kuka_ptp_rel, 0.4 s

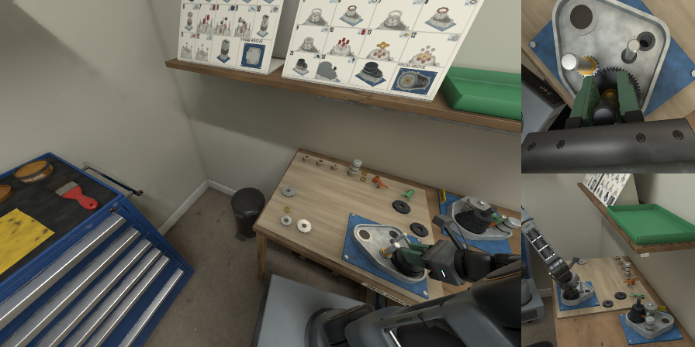R joints 56 1 133 41 62 52, 308 -176 897, 41 43 -80, 73 -69 0, 23. Torso joints 379. Base. Camera 18 188 1408, 67 19 -72, 28 -96 0

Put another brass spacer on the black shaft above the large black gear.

PTP_REL {A1 -0.09, A2 0.58, A3 0.19, A4 0.28, A5 -0.64, A6 -0.50}
GRIP(36.1)
